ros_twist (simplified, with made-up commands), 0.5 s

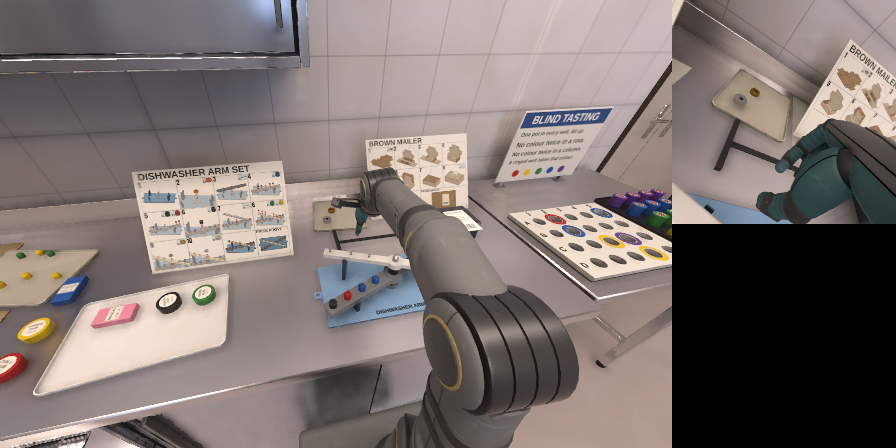R 524 -23 156, 5 14 -99, 93 -36 -1, 15, tips 13 20 104, 13 57 105, 6 37 62. Base. Camera 24 141 564, 78 -16 -61, -20 -98 0

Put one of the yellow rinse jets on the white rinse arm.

twist: {linear: {x: 0.000, y: -0.002, z: 0.000}, angular: {x: 0.00, y: 0.00, z: 0.00}}
gripper: {position: 0.013}
thumb: {thumb_x: -0.001, thumb_y: -0.005, thumb_z: 0.003}
index: {index_x: -0.002, index_y: 0.010, index_z: 0.003}
middle: {middle_x: -0.001, middle_y: 0.000, middle_z: 0.000}
cmd_vel: {linear: {x: 0.000, y: 0.013}, angular: {z: 0.000}}
